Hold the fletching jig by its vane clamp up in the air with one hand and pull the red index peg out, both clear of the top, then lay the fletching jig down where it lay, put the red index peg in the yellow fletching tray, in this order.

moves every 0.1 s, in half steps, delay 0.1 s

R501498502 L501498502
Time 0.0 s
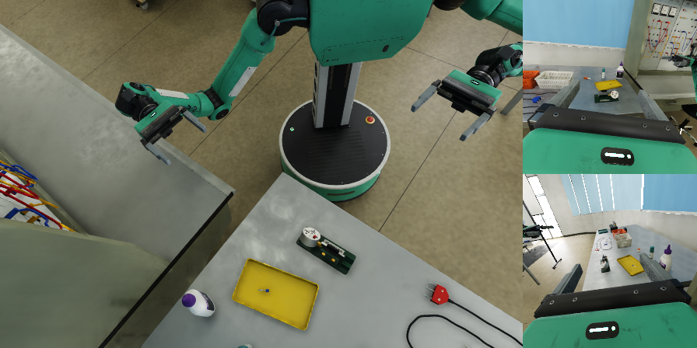C563 R436657351575507434434497425110e431724438 L580652352425507434434507575110e705673421

R515502494502500504500 L494500501503498501500
R538508482507500508500 L485504497505496502500
R561514466509498513500 L475506491508494502500
R578520455512498518460 L469508490510492501460
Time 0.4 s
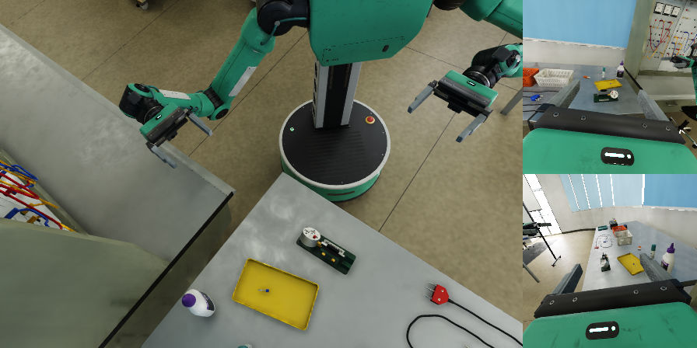C563 R442659348575512435435497424110e430723438 L578652351427509433433505574110e703674419

R587524450517498523460 L462510489514490501460
R587524450521498525460e469460464 L458512486520486503460
R587526450523498529460e467450452 L456514486523484504460
R588526452522498531474e467442443 L455514484523484504463
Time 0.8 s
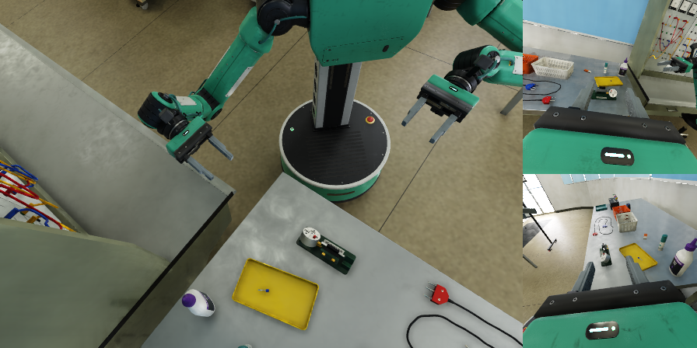C563 R460665336572534440437497423049e425717433 L569655348432517428427495568049e693680406

R589526454522496531500e474438432 L456514483523484504500
R589528454524496530500e488436415 L457514485525482504500
R586528453524498532500e508442402 L459516484525482504500
R584528454524498532500e531450394 L459514484525482504500
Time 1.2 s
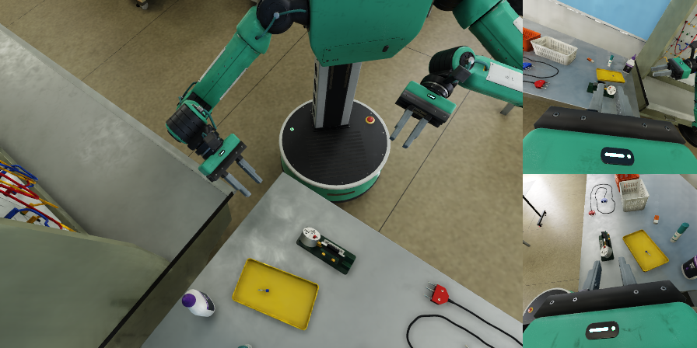C563 R478672325562560450439497421034e420704418 L559659344441529424419481556023e677684391

R585528456524498532500e550458391 L461514483525482504500
R585530456524498532500e566464391 L459516484524484503500
R584532454524498530500e578466396 L458516482523484504500
R585534456521496530500e580466408 L459514479523484504500
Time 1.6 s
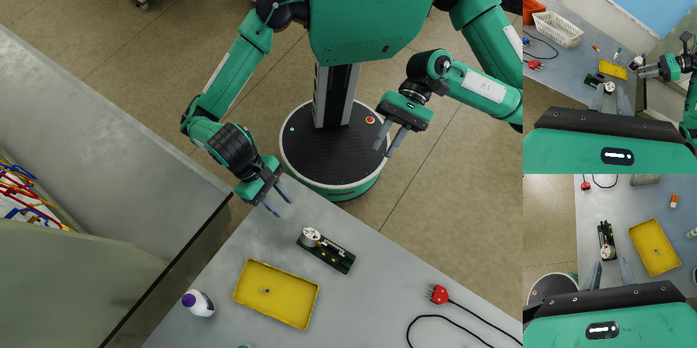C563 R496679314546582465441498419034e429695395 L549663340450542424413470540023e660685381

R584536458520496528500e569454419 L460516481520486503500
R582538458519498526500e561442428 L464514483517488502500
R575544459517498523500e562450439 L469512485515490503500
R569550464512498518500 L475510484511492503500
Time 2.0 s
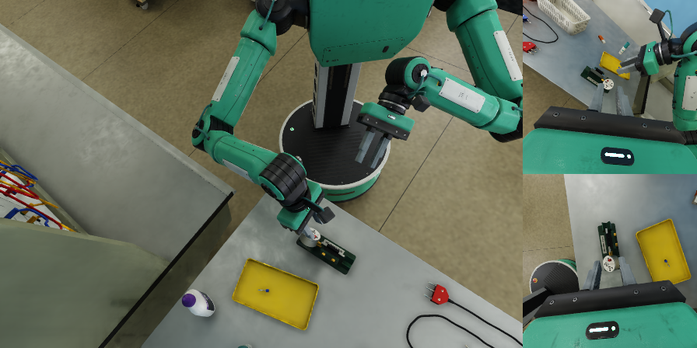C563 R511687305530593478443500418034e443685377 L541666336457551426411464528023e645685375

R555550472508500511500 L481508486507494501500
R538542482503500505500 L484504488
R520528491 L488502495
L496500500501500502500
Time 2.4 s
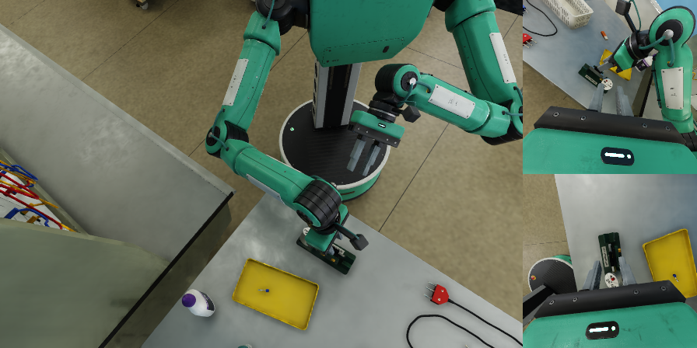C563 R522699297521597486443500418034e455682370 L536668332460555427410462521023e639684373

hold
R501498502
hold
hold
hold
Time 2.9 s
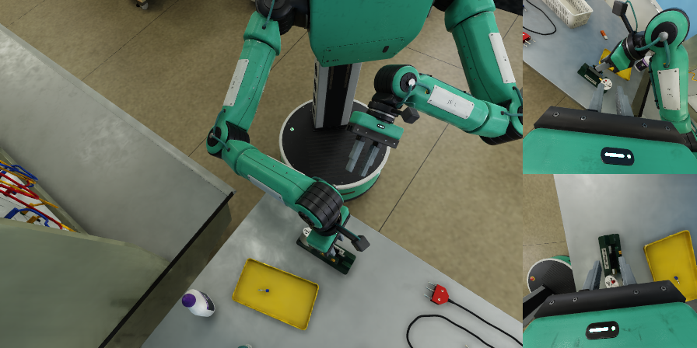C563 R523700297521597485443500418034e455683370 L535668332459556428410461521023e638685373

R502496504 L502496504
hold
R502496504 L502498504
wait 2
R496514502500502500500
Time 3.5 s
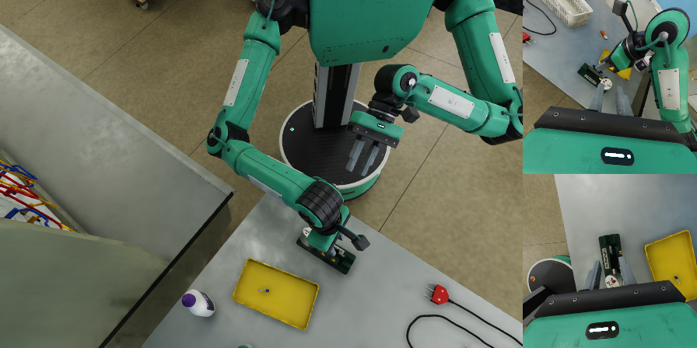C563 R523699297521597485443500418034e455683370 L535668332459556427410461521023e639684373

R494530501
R497536499500502500500
R504532498
R508524498
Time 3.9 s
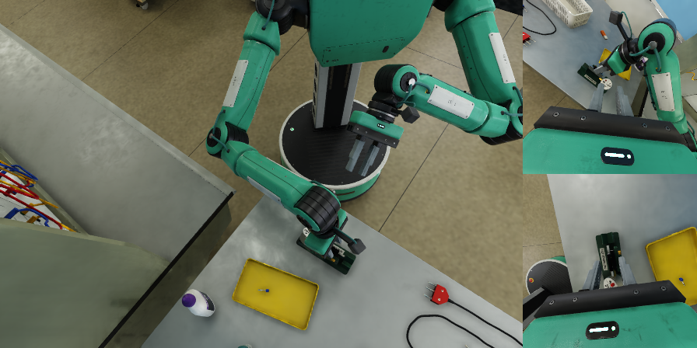C563 R522705297521597485442500418034e455685371 L535668332459556428410461521023e639685373

R506516499
hold
hold
R501498502500500500467
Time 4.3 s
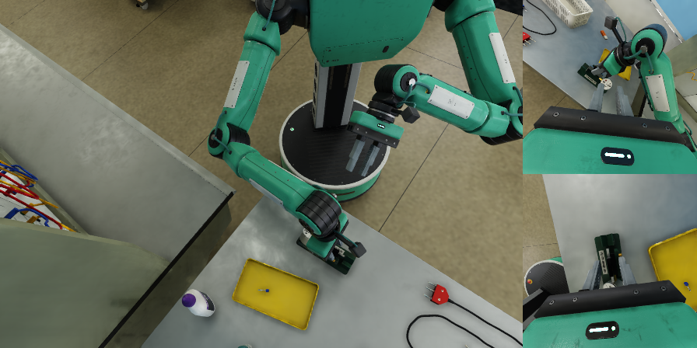C563 R523709296521597485442500418034e455687372 L536668332459556428410461521023e639684373

hold
hold
hold
R502494504 L498498501
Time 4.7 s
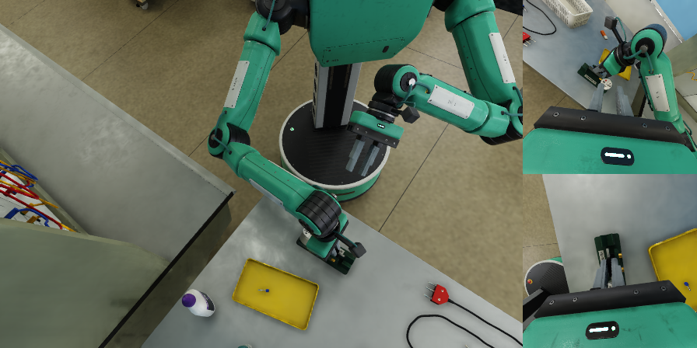C563 R523709296521597485442500419008e455687372 L535668332459556427410461521023e639684373

R501478502 L489502492
R501456502500502500500 L477508478
R501434502506510499500 L464514463
R503420501511518499500 L453520451
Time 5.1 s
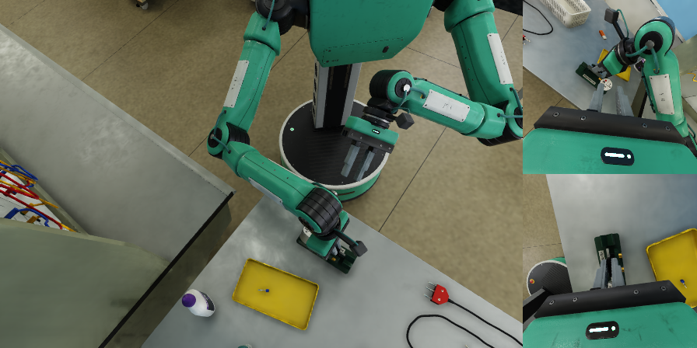C563 R523705296521597485442500419008e455685371 L533669330459556428410461521023e636684372

R503416496514524497500e520446473 L449522444
R504420495516526496500e511432474 L453524444
R505432493513520495500e506434478 L465520453
R504446491508514498500e505442484 L479512466
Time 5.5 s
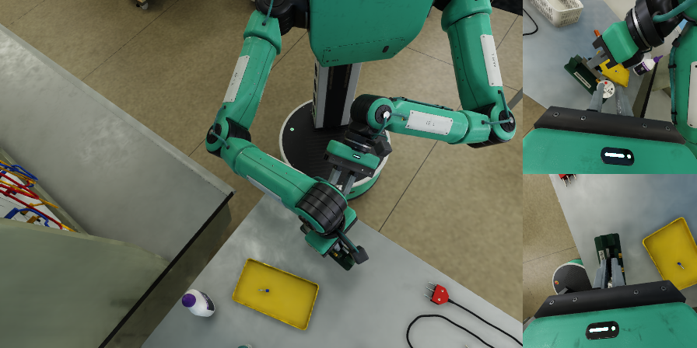C563 R523689295522597492429510430008e458674366 L522675318459556428410462521023e627684371

R504468495504508500500e506464490 L491504484
hold
hold
hold
L501508493498498501500
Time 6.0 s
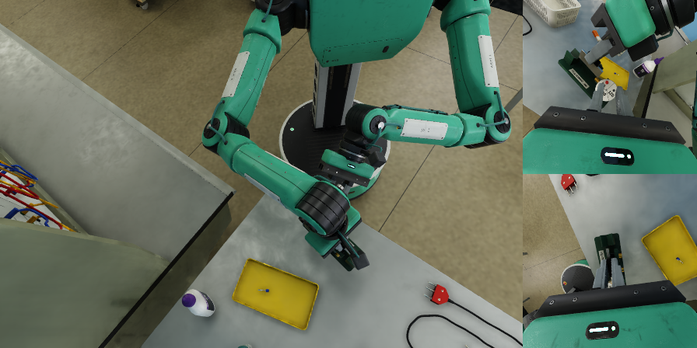C563 R524682294524597494424514436008e458666363 L518677313459556428410461521023e625684371

R502494504 L499520485497496504500
L494522481497494504500
L491516480
L492512481498498501500
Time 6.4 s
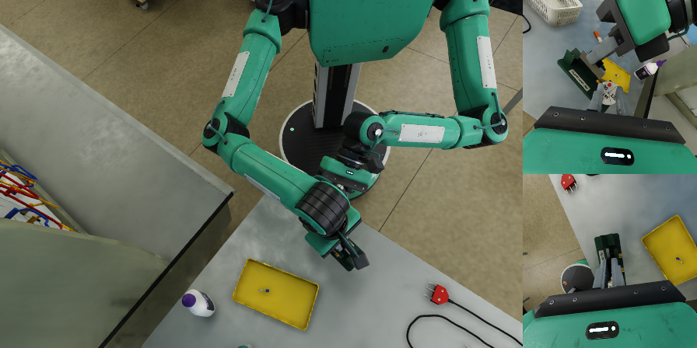C563 R524682294524597494424514436008e458666363 L518680310460554426410460519023e623686371

L495508487
L498506492
L498502496
L499500498
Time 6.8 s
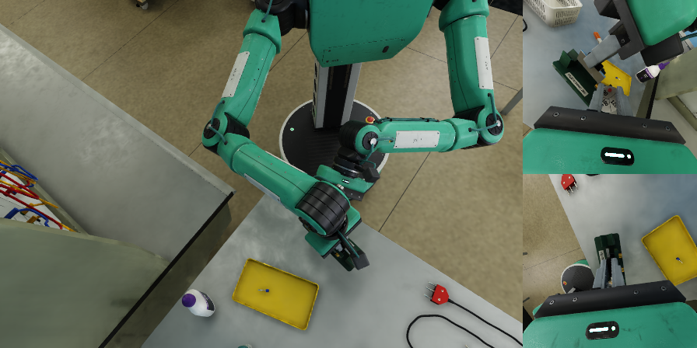C563 R524682293523597494424514436008e458666363 L516683306461553425410460518023e622686372

L500500500
hold
L501500502500500500477
hold
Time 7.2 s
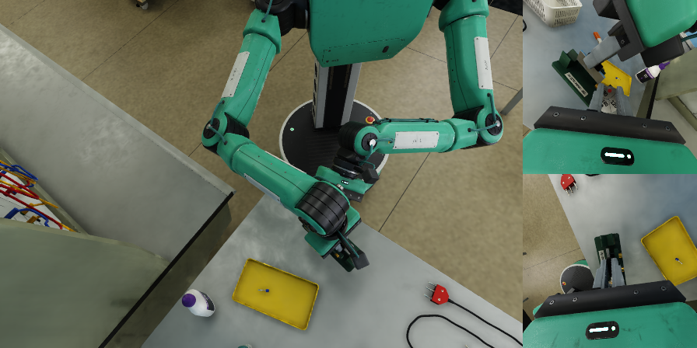C563 R523682293523597493425514436008e458667364 L515683306461553425410460518023e621686371

hold
hold
L501498502
L504494503
L507490505
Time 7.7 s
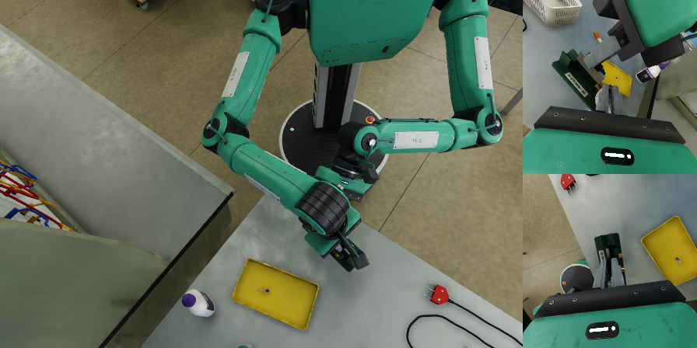C563 R523682293523597493425514436008e458667364 L515683306461554425410460518006e621686371

L509482509
L512476509
L516470512
R499498503500500500500 L518468515e509498500
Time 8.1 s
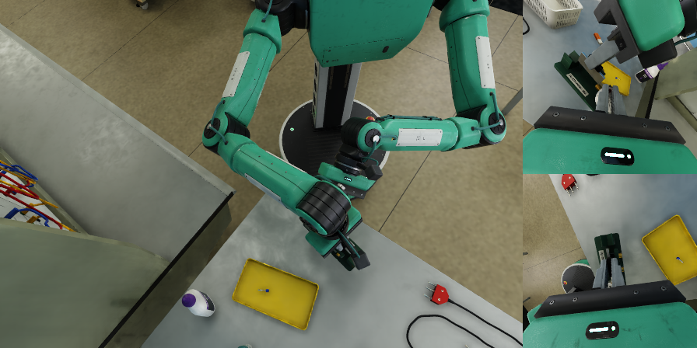C563 R524682294523597494424514436008e458666363 L517681307461554425410460518006e622685371

L517472518
L513480520
L509486516
hold
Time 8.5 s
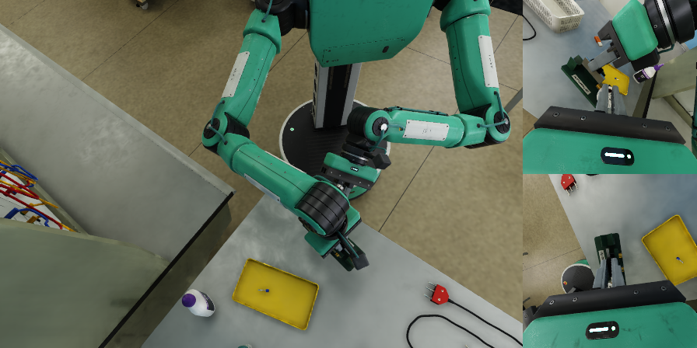C563 R524682294524597494424514436008e458666363 L520675310461553425410460518007e625684371

hold
hold
L519496517499502498500
R502498504500498500500 L536494533498504496500
R500518509496492502500 L541494537497506495500
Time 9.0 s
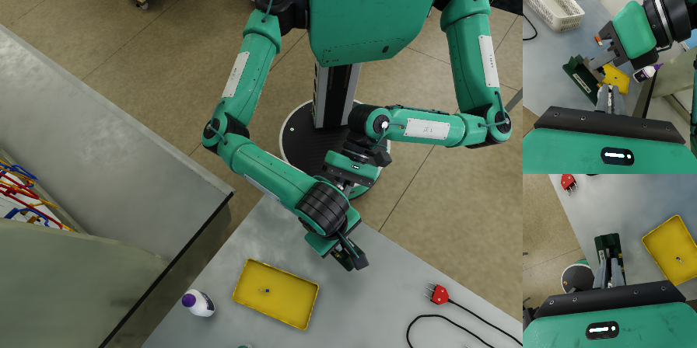C563 R523682294524597494424515436008e458666363 L521675312461554425410461519007e626684371

R499540514491486505500 L536494533498506492500
R497558515487480505500 L523496522499504494500
R497564511487476505500 L513498511500502496500
R498564508487476505500
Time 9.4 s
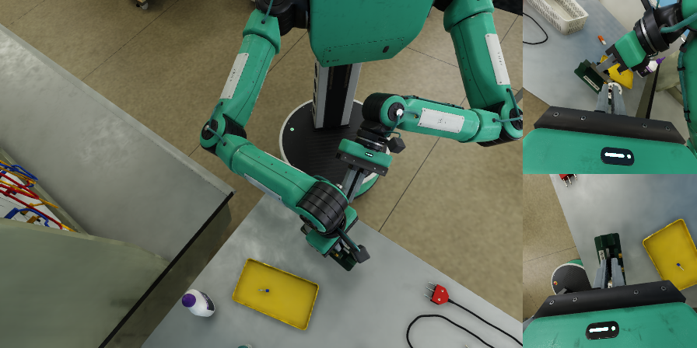C563 R523691295522597490431508428008e454671366 L529674318460554426409465523007e634684372

R498558505489480506500 L504498503
R500546504495490503500
R503534505498496501500
R502522504
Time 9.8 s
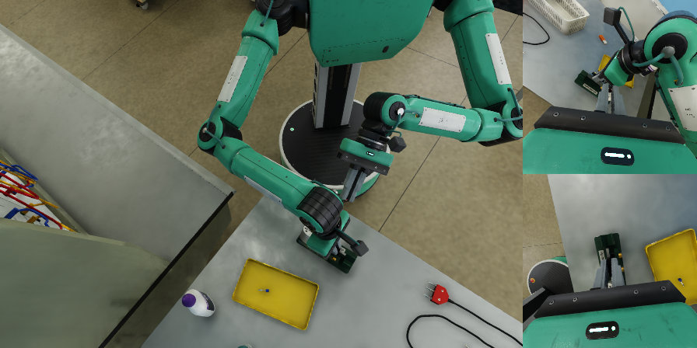C563 R523705296521597485442500419008e451677370 L530674318461555426409466523007e635684372

R501512502
R500504504
R502502504500500500526
hold
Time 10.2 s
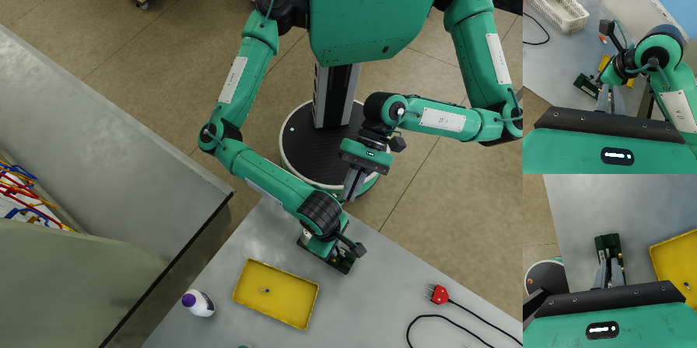C563 R523709296521597485442500418008e451679370 L530674318461555426409466523007e635684372

hold
hold
R499494503 L502498504
R494478506 L506498506
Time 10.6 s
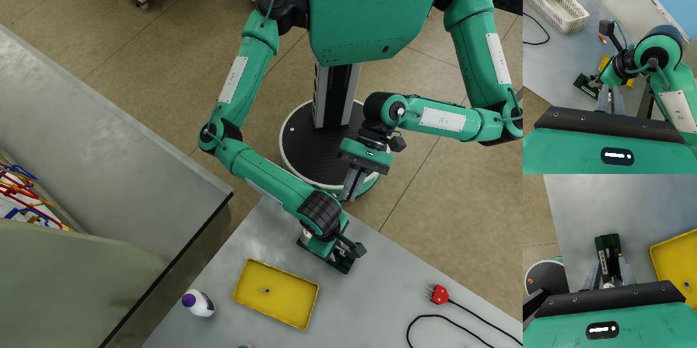C563 R523709296521597485442500418034e451679370 L530674318461555426409466523007e635684372

R485460506 L507500505499502498500
R466446509 L504506491496506493500
R445438512498500501500 L495514475496510489500
R425444514497502504500 L476522456496514484500
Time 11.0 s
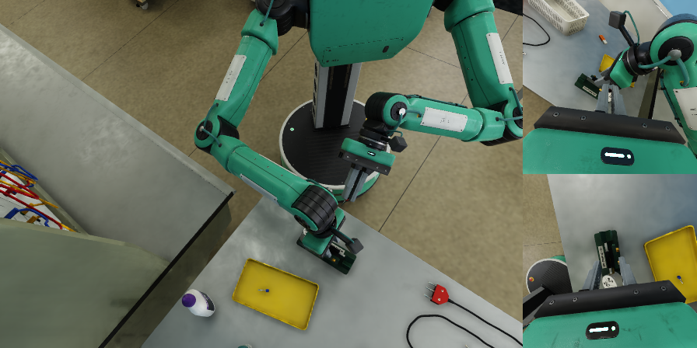C563 R520704297521597485442500418034e448676371 L530674318460555426409467525007e636684372

R414454513495502507500 L459526442493516479500
R406462512492504511500 L451528436491518475500
R405466513492504514500 L451530436491520475500
R402472513491504516500 L452528437490522474500
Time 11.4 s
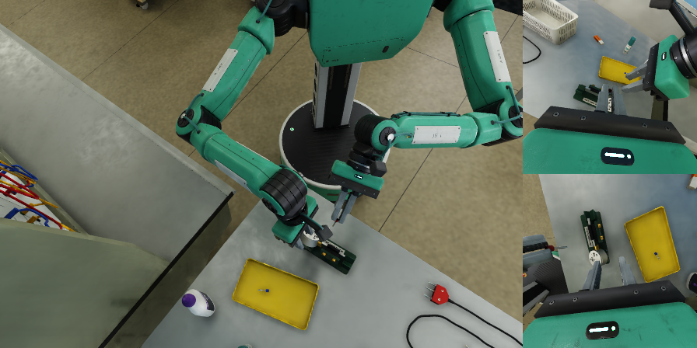C563 R503693300517597482441496419034e436671377 L524680307461557428408481535007e630678369

R401476511489506517500 L452528437490522474500e439474488
R402480513489506517500 L449532437491522475500
R402482513489504517500 L448536438491522475500
R406484511490504515500 L448540438490520474500
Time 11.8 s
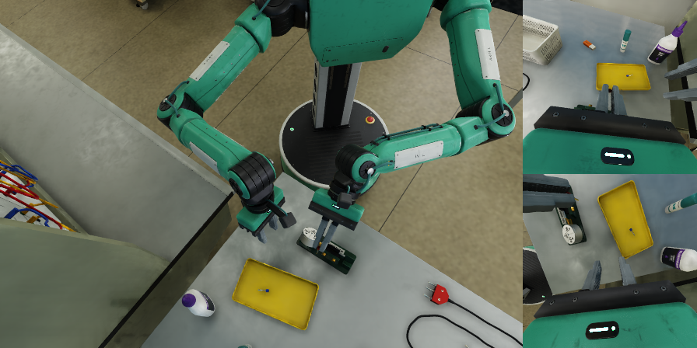C563 R482687303505597474439483423034e423666386 L512687293461560430414502550007e617672367

R413486511492504514500 L448544438491518475500
R432490510494502510500 L450550443493516479500
R452492508495502507500 L460552451493514483500
R475494505 L476550470494508489500
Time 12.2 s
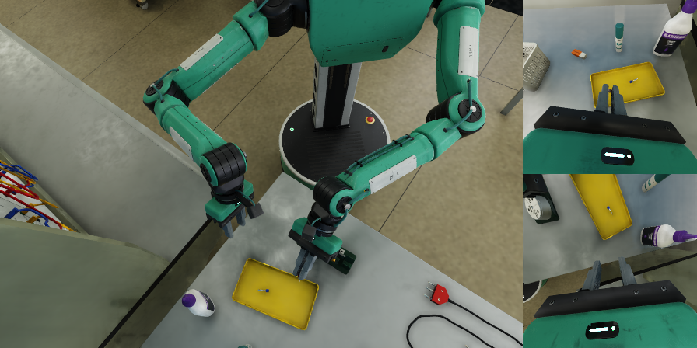C563 R460684306493594468440470426034e414663395 L499699278462564433425522563007e597667368

L488540486497504495500
L498522496
L501506502
hold
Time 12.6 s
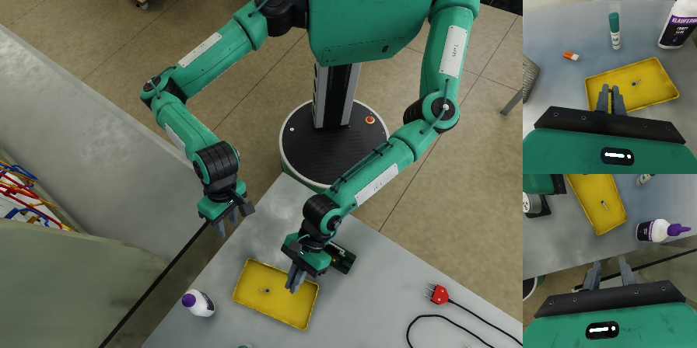C563 R456684306492594467440469427034e413663397 L495707273463564433430528565007e587668371

hold
hold
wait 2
L503496505
R504498503
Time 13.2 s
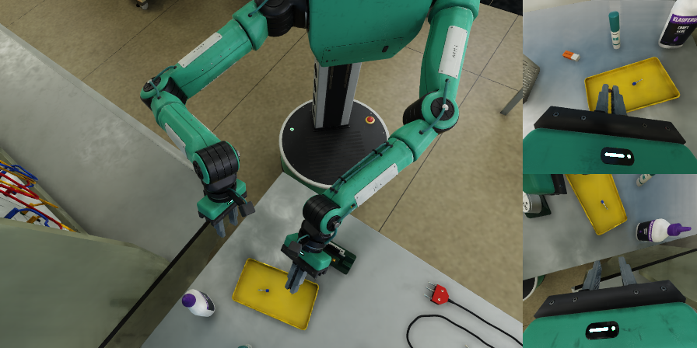C563 R456684306492594467440469427034e413663397 L495708273463564433430528565007e587668371

hold
L504498503
hold
L504506503
L504524503
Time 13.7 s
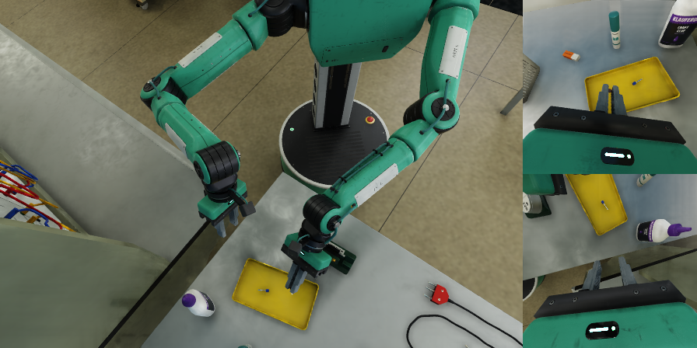C563 R457684306492594467440469427034e413663397 L495708273463564433430528565007e587668371

R503496501 L503534505
L503530505
L504520503
L502514504
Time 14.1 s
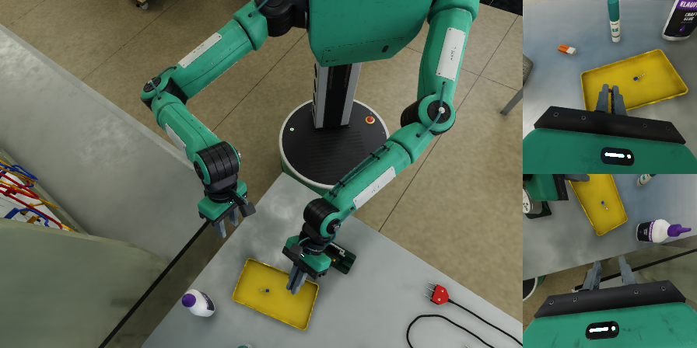C563 R457684306492594467440469427034e413663397 L495715273463564433430528565007e586671372

L500508504
hold
L502498504500500500519
hold
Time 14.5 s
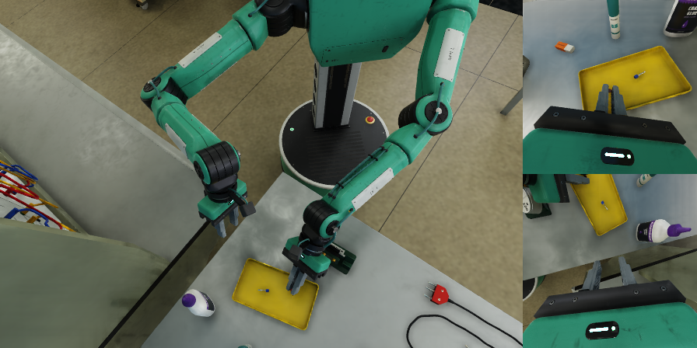C563 R457684306492594467440469427034e413663397 L495717273463564433430528565009e585673372

hold
hold
L507486508
L512468518
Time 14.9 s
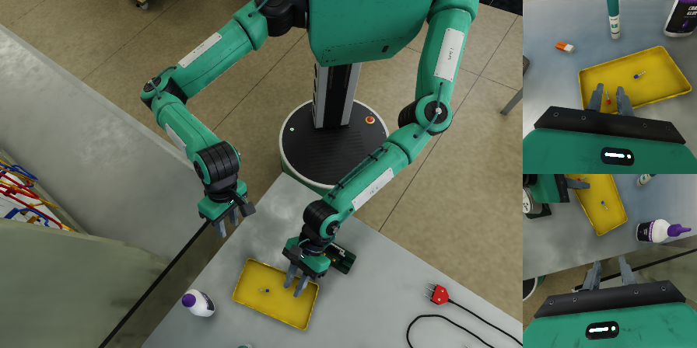C563 R457684306492594467440469427034e413663397 L495717273463564433430528565026e585673372

L515450528504500500500
L518438533513500495500
L517428532520502491500
L515424528526502488500
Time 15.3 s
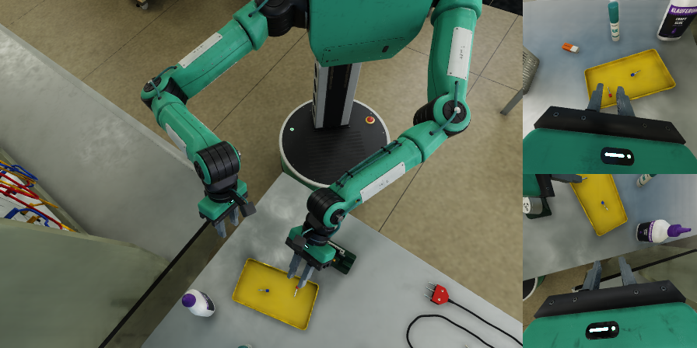C563 R457684306492594467440469427034e413663397 L498706278465569437430526567026e593669369

L512430526526502488500
L507442521522502490500e476428497
R502498504 L507462512512502493500e485432497
L505478504505500497500e488462502
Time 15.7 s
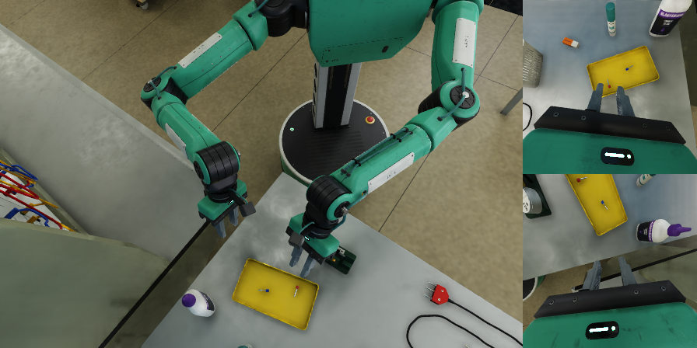C563 R457684306492594467440469427034e413663397 L500692282470581450433520572026e592656367

L504494503
hold
hold
hold
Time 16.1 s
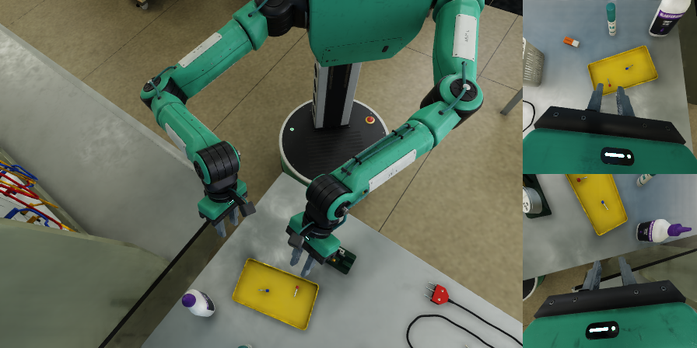C563 R457684306492594467440469427034e413663397 L501691282470582451433519572026e591651367

hold
hold
hold
hold
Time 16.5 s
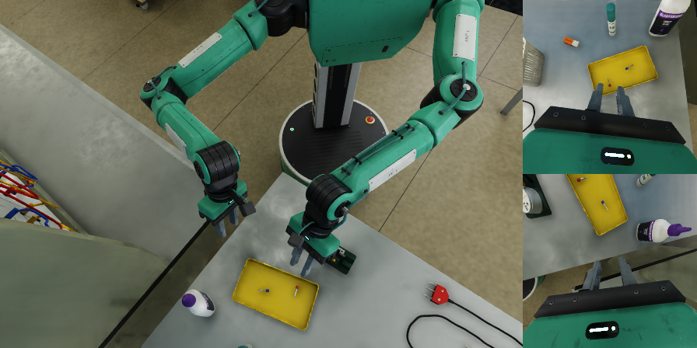C563 R457684306492594467440469427034e413663397 L501691283470582451433519572026e591652367

hold
hold
